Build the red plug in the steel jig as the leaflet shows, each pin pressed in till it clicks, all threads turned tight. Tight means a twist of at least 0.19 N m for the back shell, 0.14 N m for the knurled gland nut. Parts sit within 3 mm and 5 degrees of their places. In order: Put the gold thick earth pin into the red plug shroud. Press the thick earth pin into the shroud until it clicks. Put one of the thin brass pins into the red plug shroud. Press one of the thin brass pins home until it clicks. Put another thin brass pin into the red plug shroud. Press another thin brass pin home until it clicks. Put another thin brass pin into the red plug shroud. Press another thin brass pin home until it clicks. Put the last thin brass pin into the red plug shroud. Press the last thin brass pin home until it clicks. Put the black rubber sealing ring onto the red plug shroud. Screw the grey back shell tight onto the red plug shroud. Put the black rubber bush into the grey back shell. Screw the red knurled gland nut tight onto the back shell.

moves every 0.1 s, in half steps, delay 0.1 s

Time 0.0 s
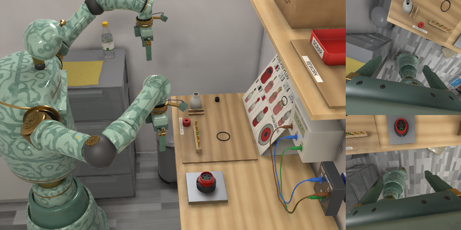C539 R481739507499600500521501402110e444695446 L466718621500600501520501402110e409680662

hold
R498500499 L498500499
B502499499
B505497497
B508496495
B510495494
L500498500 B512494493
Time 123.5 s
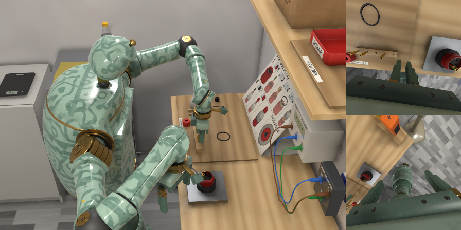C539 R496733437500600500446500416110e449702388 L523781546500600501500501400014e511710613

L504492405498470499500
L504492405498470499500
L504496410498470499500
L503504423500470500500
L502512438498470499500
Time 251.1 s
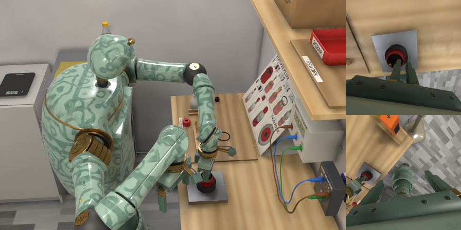C539 R495733437500600500446500416110e448702388 L525786503500600501470501404014e516715572

hold
L500506500
L500488504
L497476528497496501500
L496472556498490499500
L495480580500488500500e503484582
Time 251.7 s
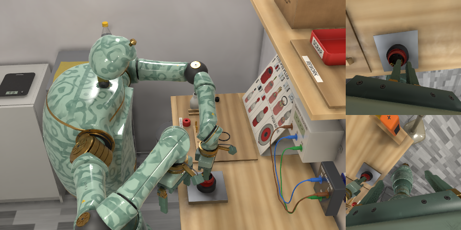C539 R496733437500600501446500416110e449702388 L525783507500600500472500404014e517711579

L496490597500488500504
L496494604500488500500
L495496606502486501500
L493498606502486501500
L493500606502488501500
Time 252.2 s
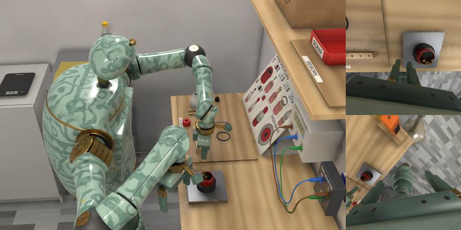C539 R495733437500600501446500416110e449702388 L524781533500600500484500401018e514708605

L495500607502488501500
L495500606502488501500
L495498606502488501500
L495498606502488501500
L493502606502488501500
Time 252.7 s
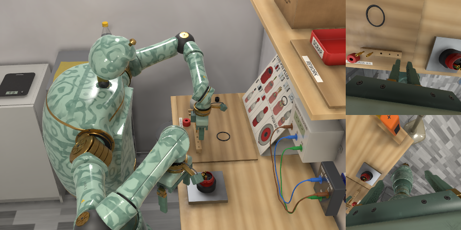C539 R496733437500600501446500416110e449702388 L523780561500600500495500400018e501708631

L494504605502488501500
L495512589502488501500
L496518570502488501500
L498520539
L500518513
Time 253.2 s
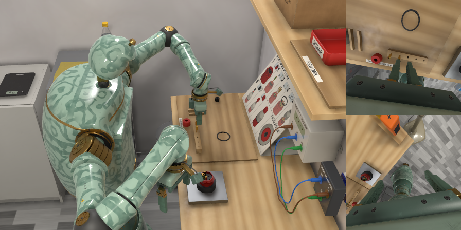C539 R495733437500600501446500416110e449702388 L521783584499600500506500400018e487712645

L502512501
L500506500
hold
hold
hold
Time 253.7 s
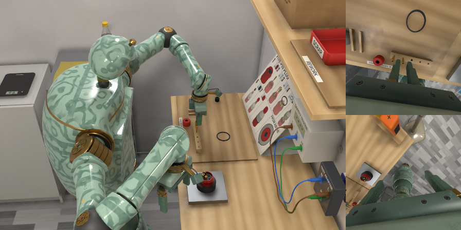C539 R496733437500600500446500416110e449702388 L521786585499600501506501400018e487713645

L498514499
L496526498
L498528499
L497524501
L497514501
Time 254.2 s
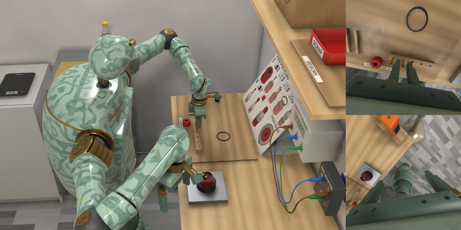C539 R496733437500600500446500416110e449702388 L521791585499600501506501400018e488715645

hold
L500500500
L500500500498498499482
hold
L500498500500500500500
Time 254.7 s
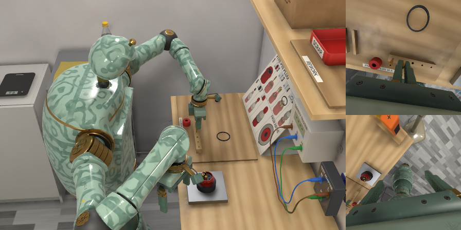C539 R496733437500600500446500416110e449702388 L521792585500600500507500400007e488716645

hold
hold
L497488501
L497476501
L500464500
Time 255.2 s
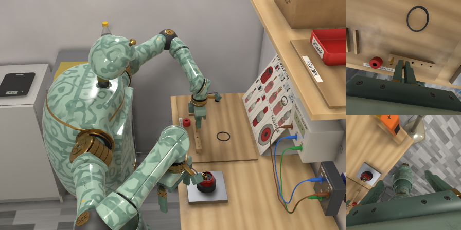C539 R496733437500600500446500416110e449702388 L521790585500600500507500400007e487715645

L501456494
L504456471
L507462443
L509468421
L511474409
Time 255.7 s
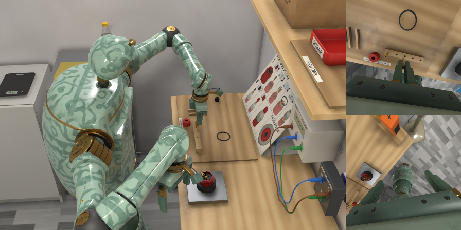C539 R496733437500600500446500416110e449702388 L522779574499600501507501400007e495708638

L511478404
L512480403
L511482404
L511482404
L511482404
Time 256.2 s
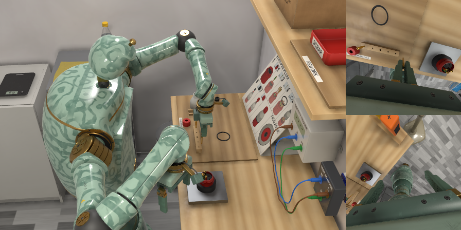C539 R496733437500600500446500416110e449702388 L526774548499600501507501400007e509703616

L512480403
L512482403
L511482404
L511484404
L513486405
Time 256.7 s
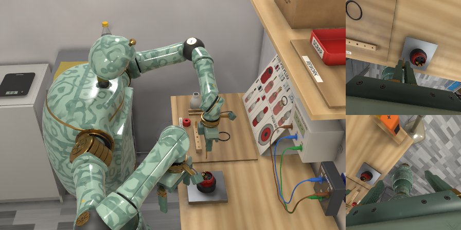C539 R496733437500600500446500416110e449702388 L529769521499600501507501400007e515700590

L511496418
L508506437
L505514464
L503516490
L501512503
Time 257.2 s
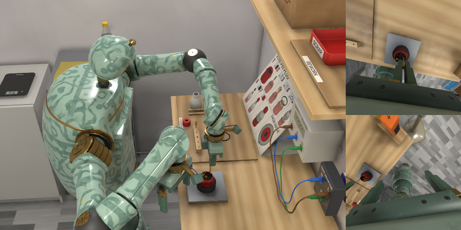C539 R496733437500600500446500416110e449702388 L530771507500600500507500400007e515702576

L499506502
L500502500
hold
L499500502
hold
hold
